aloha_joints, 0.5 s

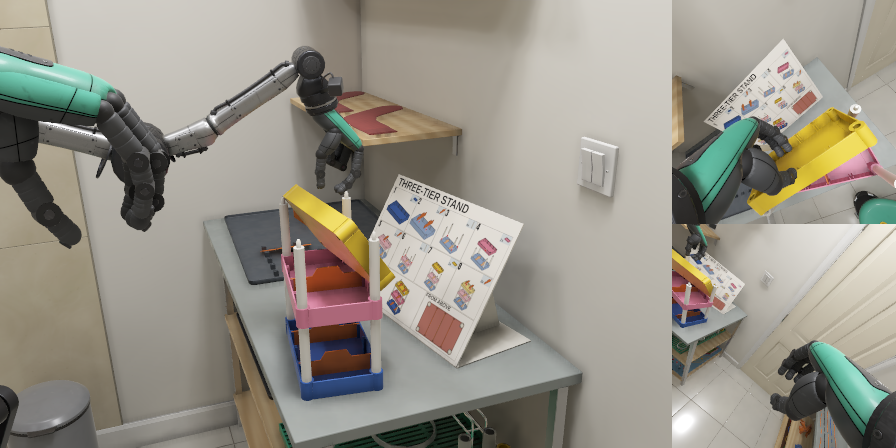R joints 69 43 -25 86 76 -91 -13, 552 -245 547, 12 11 -99, 75 64 16, 29, tips 15 25 124, 21 69 125, 4 69 125, -12 70 122, -28 72 109. L joints 57 27 8 60 5 -104 12, 549 479 355, -29 -22 -93, -76 -54 36, 24, tips 15 -27 124, 23 -66 126, 6 -67 125, -10 -40 66, -22 -39 59. Torso joints 429. Base. Camera 814 -630 694, -21 91 -34, 98 21 -4
[0.988, 0.467, 0.144, 1.047, 0.094, -1.817, 0.206, 0.25, 0.015, -0.027, 0.124, 0.023, -0.066, 0.126, 0.006, -0.067, 0.125, -0.010, -0.040, 0.066, -0.022, -0.039, 0.059, 1.200, 0.750, -0.444, 1.500, 1.329, -1.584, -0.221, 0.31, 0.015, 0.025, 0.124, 0.021, 0.069, 0.125, 0.004, 0.069, 0.125, -0.012, 0.070, 0.122, -0.028, 0.072, 0.109, 0.429, 0.000, 0.000, 0.000]

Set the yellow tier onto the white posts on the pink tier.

[1.038, 0.498, 0.147, 0.929, 0.096, -1.825, 0.182, 0.26, 0.015, -0.028, 0.125, 0.023, -0.066, 0.126, 0.006, -0.067, 0.126, -0.010, -0.041, 0.066, -0.021, -0.039, 0.059, 1.201, 0.749, -0.445, 1.499, 1.328, -1.584, -0.221, 0.31, 0.015, 0.025, 0.124, 0.021, 0.069, 0.126, 0.004, 0.069, 0.125, -0.012, 0.070, 0.122, -0.027, 0.072, 0.109, 0.429, 0.000, 0.000, 0.000]
